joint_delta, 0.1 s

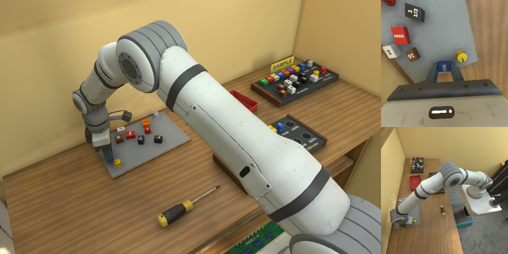R joints -14 58 73 0 48 122, 702 166 875, 1 0 -100, -95 31 -1, 31. Torso joints 567. Base. Camera 3 267 1541, 65 -38 -66, -55 -83 -6

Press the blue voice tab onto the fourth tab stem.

R502477510500512498469 B500500500
